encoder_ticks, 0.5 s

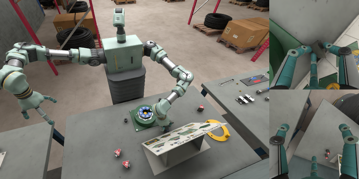R joints -14 112 21 95 -106 114 65, 385 -521 1153, 0 0 -100, 0 100 0, 142, tips 0 -82 147, 71 41 147, -71 41 147. L joints 80 24 -99 89 -145 110 109, 535 165 869, 8 28 -96, 24 93 30, 28, tips 0 36 148, 12 -9 146, -12 -9 146. Torso joints 405. Base. Camera 860 -167 1702, -65 20 -73, 30 95 0
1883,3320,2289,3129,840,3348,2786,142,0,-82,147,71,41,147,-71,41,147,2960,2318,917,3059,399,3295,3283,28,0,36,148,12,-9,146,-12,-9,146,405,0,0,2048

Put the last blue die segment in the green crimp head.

1885,3320,2289,3130,839,3348,2786,142,0,-82,147,71,41,147,-71,41,147,2973,2341,917,3108,400,3312,3296,13,0,25,145,11,1,143,-12,0,144,405,0,0,2048
